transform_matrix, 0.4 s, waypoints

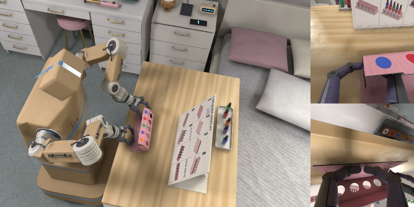R 429 -42 6, 59 35 -72, -30 93 20, 4, tips 0 -10 129, 0 11 130. L 489 109 23, 77 -1 -64, -2 -100 -1, 0, tips 0 9 129, 0 -5 130. Base. Camera 586 -772 1404, -5 57 -82, 99 16 5
right matrix: -0.744 -0.305 0.595 0.429 -0.103 0.932 0.349 -0.042 -0.660 0.199 -0.724 0.006; gripper: 0.004; thumb: 0.000 -0.010 0.129; index: 0.000 0.011 0.130
left matrix: 0.643 -0.022 0.766 0.489 -0.023 -1.000 -0.010 0.109 0.766 -0.012 -0.643 0.023; gripper: 0.000; thumb: 0.000 0.009 0.129; index: 0.000 -0.005 0.130
base: 0.000 0.000 0.000

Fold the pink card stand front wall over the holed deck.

right matrix: -0.748 -0.306 0.589 0.430 -0.102 0.930 0.354 -0.041 -0.656 0.205 -0.726 -0.001; gripper: 0.014; thumb: 0.000 -0.020 0.136
left matrix: 0.669 -0.029 0.743 0.492 -0.032 -0.999 -0.010 0.107 0.743 -0.016 -0.669 0.023; thumb: 0.000 0.000 0.123; index: 0.000 0.013 0.117
